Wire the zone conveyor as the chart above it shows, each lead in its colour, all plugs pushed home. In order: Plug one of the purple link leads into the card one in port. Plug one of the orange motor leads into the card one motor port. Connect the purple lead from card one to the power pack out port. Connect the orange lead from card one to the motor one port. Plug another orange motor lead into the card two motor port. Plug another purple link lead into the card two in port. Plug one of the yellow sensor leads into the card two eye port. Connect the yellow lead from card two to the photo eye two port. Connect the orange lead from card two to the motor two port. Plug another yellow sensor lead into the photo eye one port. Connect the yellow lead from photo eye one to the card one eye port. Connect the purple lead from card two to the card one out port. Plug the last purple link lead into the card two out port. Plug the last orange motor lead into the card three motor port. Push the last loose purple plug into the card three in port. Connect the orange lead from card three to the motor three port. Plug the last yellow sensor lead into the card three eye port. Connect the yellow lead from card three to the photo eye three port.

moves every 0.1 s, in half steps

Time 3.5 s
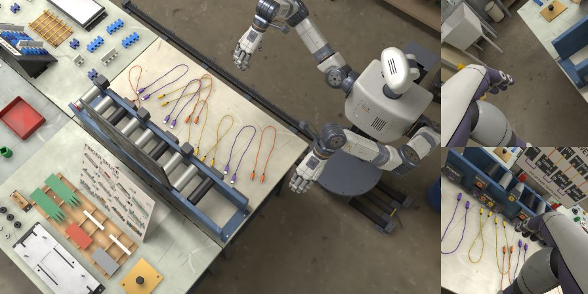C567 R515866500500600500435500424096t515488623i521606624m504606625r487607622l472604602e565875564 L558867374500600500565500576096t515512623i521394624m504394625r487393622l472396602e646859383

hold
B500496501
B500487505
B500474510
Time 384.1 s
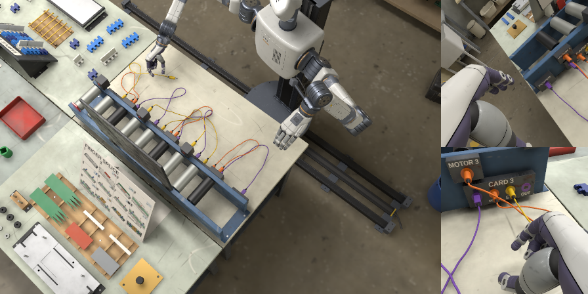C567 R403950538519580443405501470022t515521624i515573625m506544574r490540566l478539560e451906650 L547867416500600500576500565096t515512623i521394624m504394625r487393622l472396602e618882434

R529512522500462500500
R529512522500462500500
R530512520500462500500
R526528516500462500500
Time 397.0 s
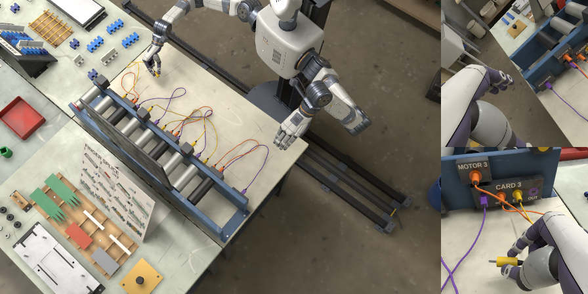C567 R399948537520580443406500466003t516533625i516558626m506545563r490543556l478541551e451934644 L547867416500600500576500565096t515512623i521394624m504394625r487393622l472396602e617882434

R471466502500538500500
R469466502500538500500
R470464500500538500500
R468466500500538500500
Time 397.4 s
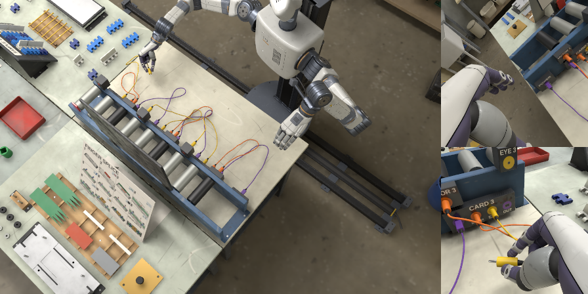C567 R392940537504579439400500494003t516533625i516558626m506545563r490543556l478541551e449934639 L547867416500600500576500565096t515512623i521394624m504394625r487393622l472396602e617882434

R466470498500538500500
R462474495500538500500
R461478491502536500500t502514496i502487495
R457480488502536500500i502488495
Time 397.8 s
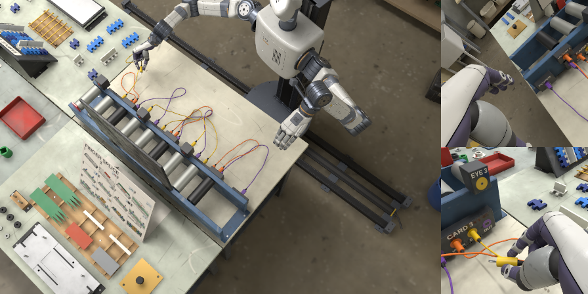C567 R383935536487580441402500521003t516533625i516558626m506545563r490543556l478541551e444936629 L547867416500600500576500565096t515512623i521394624m504394625r487393622l472396602e617882434

R453484486502536500500t501516495i502486495
R452486484500538500500t501513496i502488496
R452486482500538500500
R452486482502538500500t501515495i502486495
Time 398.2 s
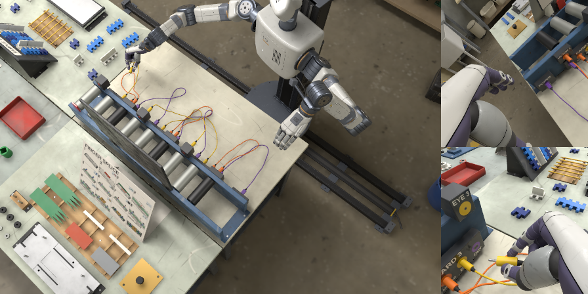C567 R373932534474580446410500544003t516534625i516558626m506545563r490543556l478541551e439936614 L547867416500600500576500565096t515512623i521394624m504394625r487393622l472396602e617882434

R452486482502538500500t501517494i502483493e479474431
R452486482502538500500t501519493i503481492e480460439
R452486484500536500500t500513496i502487496e482456439
R451486477500534500500i502489496e484450433
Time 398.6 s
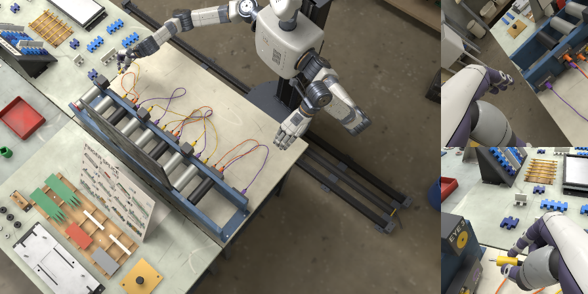C567 R361929530459580457428501569003t516534625i516558626m506545563r490543556l478541551e435929600 L547867416500600500576500565096t515512623i521394624m504394625r487393622l472396602e617882434

R449490471502530500500t501512496e489446432
R459492472502520500500i502488496e493452445
R475496477500508500500t501515495i502486495e496464467
R488498486t500513496i502487496e500482488
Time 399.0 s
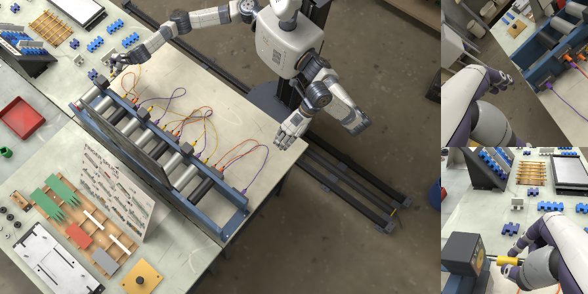C567 R353927524454581463437500578003t516534625i516558626m506545563r490543556l478541551e433919589 L547867416500600500576500565096t515512623i521394624m504394625r487393622l472396602e617882434

Rt500511496i502489496e500496498
R500502500t500511497
hold
hold
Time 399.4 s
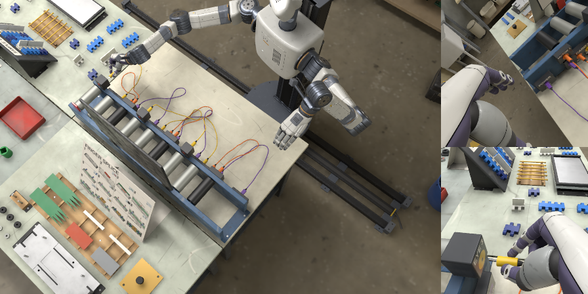C567 R353927524454581463437500578003t516533625i516558626m506545563r490543556l478541551e433918588 L547867416500600500576500565096t515512623i521394624m504394625r487393622l472396602e617882434

hold
R500500500
R499500496500502500500
R495500491500504500500e499484490
R493500489e501482494
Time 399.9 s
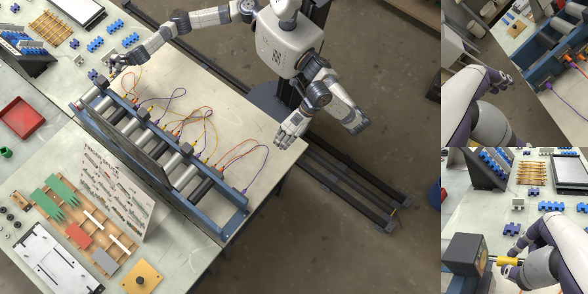C567 R353927523454581463438500578003t516533625i516558626m506545563r490543556l478541551e433917587 L547867416500600500576500565096t515512623i521394624m504394625r487393622l472396602e617882434

R493498491e499486490
R493500491e500490488
R493500491500502500500e501488490
Re501490496
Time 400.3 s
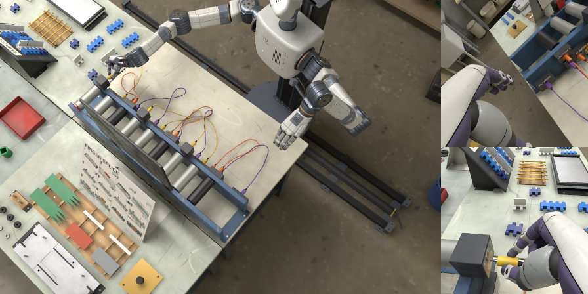C567 R351927522453581464439500579003t515534625i516558625m506545563r490543556l478541551e433914585 L547867416500600500576500565096t515512623i521394624m504394625r487393622l472396602e617882434

Rt502512497
Rt503514496i502488496
Rt503512496i501490497
Rt504516495i502486495
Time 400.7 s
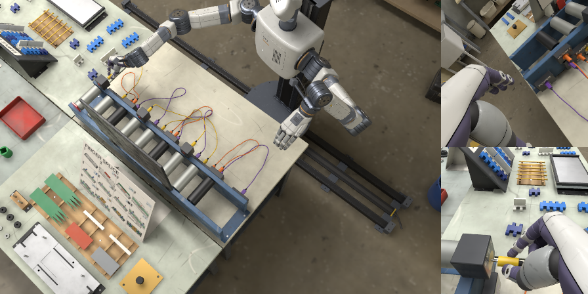C567 R351927522453581464439500579002t515534625i516558626m506545563r490543556l478541551e433914585 L547867416500600500576500565096t515512623i521394624m504394625r487393622l472396602e617882434

R498500498t504522492i503479492
R499500496t504519493i503481492
R497502496t504522492i504479491e498486498
R497502494t505525490i505476489e500486500
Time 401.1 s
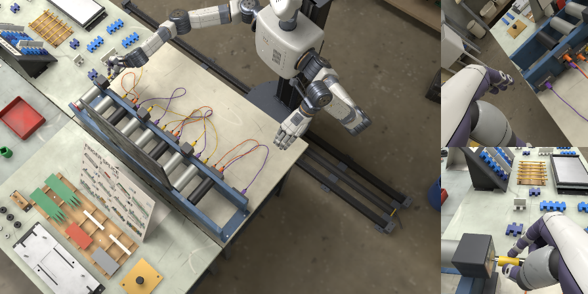C567 R351927521453581464439500579001t515535625i516558626m506545563r490543556l478541551e433913585 L547867416500600500576500565096t515512623i521394624m504394625r487393622l472396602e617882434

R497502494t505528488i505474487e499488496
R497504492500502500500t506530487i506471486e501492492
R495502491e501490492
R495502489e501488494
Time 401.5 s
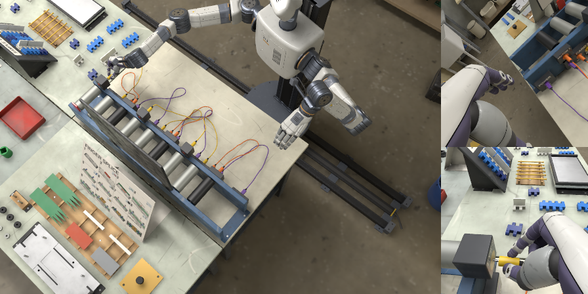C567 R351927521453581465440500580001t514536624i516558626m506545563r490543556l478541551e433910584 L547867416500600500576500565096t515512623i521394624m504394625r487393622l472396602e617882434

R495504489t507529487e501490494
R495504491e499486494
R495504489500500500500e501490492
Re499492492
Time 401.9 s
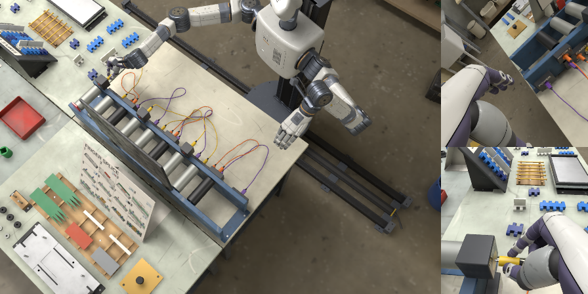C567 R350927520452581465440500580000t514536624i516558626m506545563r490543556l478541551e433908584 L547867416500600500576500565096t515512623i521394624m504394625r487393622l472396602e617882434

R495506489500500500500
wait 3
Rt509535482i508465480
R495506489t509536481i508463479
R494506487i508463478
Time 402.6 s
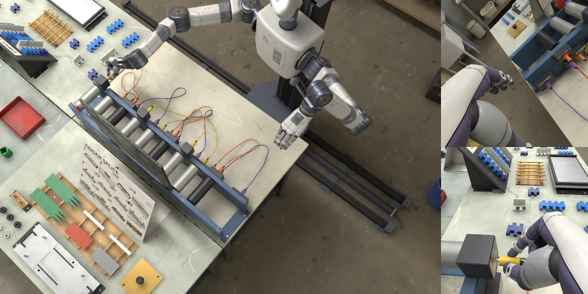C567 R350927520452581465441500581000t514537624i516558626m506545563r490543556l478541551e433907584 L548867416500600500576500565096t515512623i521394624m504394625r487393622l472396602e618882434

R494506487500500500500
R492506485
hold
R492508485498500500500
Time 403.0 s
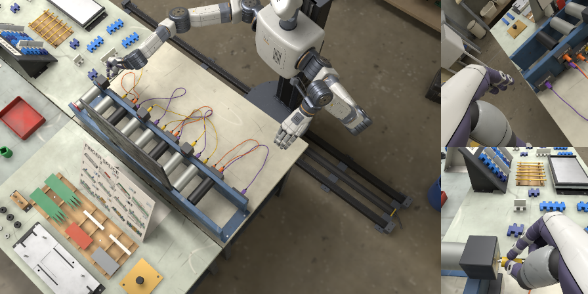C567 R350926519452581466441499581000t514540623i516555625m506545563r490543556l478541551e433907582 L548867416500600500576500565096t515512623i521394624m504394625r487393622l472396602e618882434

R494514485t505530483
R492516485
R492516485
R492516485
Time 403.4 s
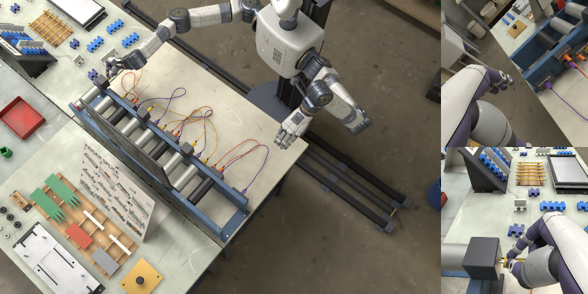C567 R349925519451580465442500581000t512543622i517555625m506545563r490543556l478541551e433906581 L548866416500600500576500565096t515512623i521394624m504394625r487393622l472396602e618882434

R492518485
Rt507524487i506471483
R492520485t507519491i505475487m500500501r500500501e503496492
Rt506514494i504480491l500500501
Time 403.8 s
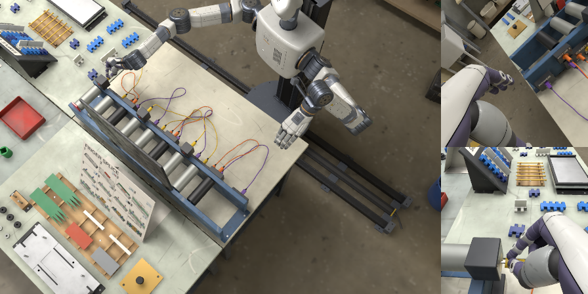C567 R349925518451580465442500581000t511544621i517554625m506545563r490543556l478541551e434905580 L548866416500600500576500565096t515512623i521394624m504394625r487393622l472396602e618882434

Rt506509497i503485494m500499503r500499502
R494520487t505503499i502490496m500499503r500499503l501499502
Rt504501500i501492497m500499504r500499503l501499503
Rt502499501i500495498l500500502
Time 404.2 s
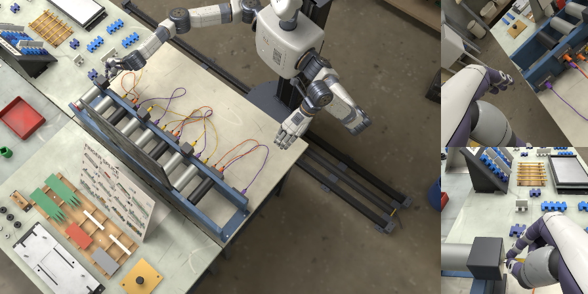C567 R349925518451580465442500581000t514543622i517555625m506544566r490542559l479541554e434905580 L548867416500600500576500565096t515512623i521394624m504394625r487393622l472396602e617882434

R501508496500500500500t502497501i500498499m500500502r500500502l500500502
R504500503t501492502i499504500m500499503r500499504
R505498509500496500500t500488502i498507500m500498504r500499505l501498504
R510498513500494500500i498508501m500499504r500498503l501499504
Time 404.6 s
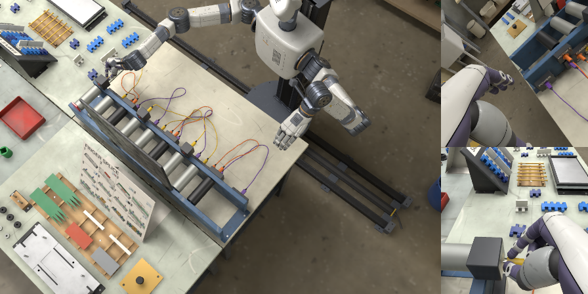C567 R349925518451580465442499581000t515538623i516557625m507543570r490541562l478540556e433905582 L547867416500600500576500565096t515512623i521394624m504394625r487393622l472396602e617882434

R514500520498492500500i499506501r500500502l500499503
R515504524498490500500i500502500m500501502r500500501
R515510526500488500500r500500501
R513514522500486500500
